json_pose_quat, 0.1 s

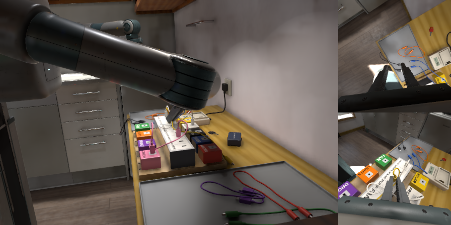R 504 134 98, -35 62 -70, 87 50 1, 11. L 397 491 213, 0 0 -100, 94 -35 0, 46. Base. Camera 334 -862 400, 16 95 -26, 98 -18 -6
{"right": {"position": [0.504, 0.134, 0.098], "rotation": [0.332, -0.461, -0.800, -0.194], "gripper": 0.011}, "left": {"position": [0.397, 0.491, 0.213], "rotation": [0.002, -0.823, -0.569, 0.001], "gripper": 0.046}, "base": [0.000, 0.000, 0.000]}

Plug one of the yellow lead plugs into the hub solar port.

{"right": {"rotation": [0.328, -0.463, -0.801, -0.190], "gripper": 0.000}, "left": {"position": [0.398, 0.491, 0.213]}}
